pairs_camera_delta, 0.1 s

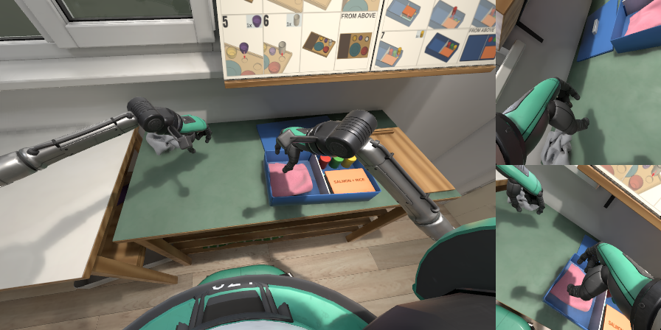R 95 -16 497, -19 60 78, -22 -80 56, 32, tips 15 15 124, 15 79 125, 6 43 75, -10 41 65, -21 39 60. L -161 -68 600, -8 51 86, -66 62 -43, 28, tips 15 -17 124, 15 -77 125, 6 -44 74, -10 -40 66, -22 -39 60. Base. Head -8 49. Camera 567, 1 -59 -81

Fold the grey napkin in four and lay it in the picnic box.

R: position x=+0 y=+0 z=+0 thumb thumb_x=+0 thumb_y=-1 thumb_z=+0 index index_x=+0 index_y=+0 index_z=+0 middle middle_x=+0 middle_y=+0 middle_z=-1 ring ring_x=+0 ring_y=+0 ring_z=-1 little little_x=+0 little_y=+0 little_z=+0 | L: position x=-28 y=-15 z=+27 rotation rx=+4.4 ry=+1.6 rz=+8.2 grip=+1 thumb thumb_x=+0 thumb_y=+0 thumb_z=+0 index index_x=+0 index_y=+0 index_z=+0 middle middle_x=+0 middle_y=+0 middle_z=+0 ring ring_x=+0 ring_y=+0 ring_z=-1 little little_x=+0 little_y=+0 little_z=+0 | base forward=+0 left=+0 turn_left=+0.0 | head pan=-0.1 tilt=-0.2
